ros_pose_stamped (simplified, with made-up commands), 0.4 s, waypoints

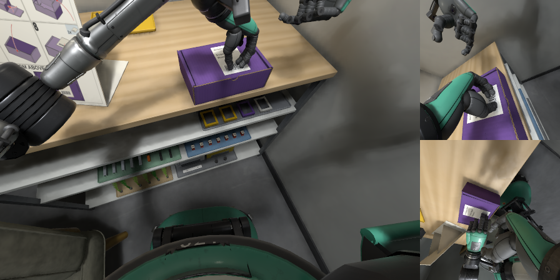R 553 -223 207, -3 100 -5, -23 -6 -97, 26, tips 15 19 125, 15 75 125, 7 44 74, -10 40 66, -21 39 60. L 529 -129 83, 1 0 -100, -40 92 0, 15, tips 15 -32 124, 23 -62 125, 6 -62 125, -10 -40 66, -21 -39 59. Base. Head -7 50. Camera 173 -9 359, 45 -8 -89, -12 -99 3
right_pose: {position: {x: 0.5531, y: -0.2234, z: 0.2071}, orientation: {x: -0.723, y: 0.074, z: 0.093, w: 0.681}}
right_gripper: {position: 0.0255}
right_thumb: {thumb_x: 0.0146, thumb_y: 0.0188, thumb_z: 0.1247}
right_index: {index_x: 0.0151, index_y: 0.0747, index_z: 0.1255}
right_middle: {middle_x: 0.0066, middle_y: 0.0439, middle_z: 0.0739}
right_ring: {ring_x: -0.0098, ring_y: 0.0399, ring_z: 0.0663}
right_little: {little_x: -0.0210, little_y: 0.0393, little_z: 0.0598}
left_pose: {position: {x: 0.5286, y: -0.1286, z: 0.0834}, orientation: {x: -0.202, y: 0.979, z: 0.000, w: 0.003}}
left_gripper: {position: 0.0151}
left_thumb: {thumb_x: 0.0149, thumb_y: -0.0316, thumb_z: 0.1245}
left_index: {index_x: 0.0233, index_y: -0.0618, index_z: 0.1249}
left_middle: {middle_x: 0.0060, middle_y: -0.0617, middle_z: 0.1249}
left_ring: {ring_x: -0.0096, ring_y: -0.0400, ring_z: 0.0661}
left_little: {little_x: -0.0211, little_y: -0.0391, little_z: 0.0595}
base: {forward: 0.0000, left: 0.0000, turn_left: 0.000}
head: {pan: -0.122, tilt: 0.864}

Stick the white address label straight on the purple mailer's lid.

right_pose: {position: {x: 0.5539, y: -0.2236, z: 0.2066}, orientation: {x: -0.722, y: 0.074, z: 0.094, w: 0.681}}
right_gripper: {position: 0.0257}
right_thumb: {thumb_x: 0.0148, thumb_y: 0.0185, thumb_z: 0.1247}
right_index: {index_x: 0.0151, index_y: 0.0748, index_z: 0.1254}
right_middle: {middle_x: 0.0065, middle_y: 0.0438, middle_z: 0.0740}
right_ring: {ring_x: -0.0099, ring_y: 0.0398, ring_z: 0.0663}
right_little: {little_x: -0.0207, little_y: 0.0393, little_z: 0.0600}
left_pose: {position: {x: 0.5278, y: -0.1251, z: 0.1073}, orientation: {x: -0.202, y: 0.979, z: 0.001, w: 0.002}}
left_gripper: {position: 0.0531}
left_thumb: {thumb_x: 0.0150, thumb_y: -0.0097, thumb_z: 0.1239}
left_index: {index_x: 0.0233, index_y: -0.0816, index_z: 0.1253}
left_middle: {middle_x: 0.0061, middle_y: -0.0819, middle_z: 0.1253}
left_ring: {ring_x: -0.0097, ring_y: -0.0398, ring_z: 0.0665}
left_little: {little_x: -0.0207, little_y: -0.0392, little_z: 0.0592}
base: {forward: 0.0001, left: -0.0002, turn_left: 0.000}
head: {pan: -0.121, tilt: 0.864}
